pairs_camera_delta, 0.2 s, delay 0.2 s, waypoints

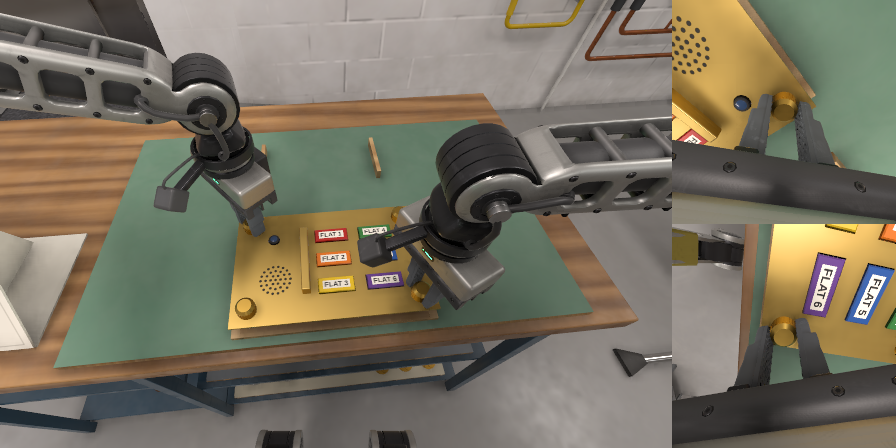R 115 85 417, 0 60 80, -49 -70 52, 24. L -131 -4 482, 0 60 80, -71 -56 42, 24. Base. Head 0 53. Camera 449, 0 -60 -80

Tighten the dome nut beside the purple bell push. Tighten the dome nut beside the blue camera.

R: position x=-1 y=+0 z=-1 rotation rx=+0.0 ry=+7.3 rz=+9.9 grip=+7 | L: position x=+0 y=-1 z=-2 rotation rx=+0.0 ry=+7.0 rz=+10.0 grip=+7 | base forward=+0 left=+0 turn_left=+0.0 | head pan=+0.5 tilt=-0.2
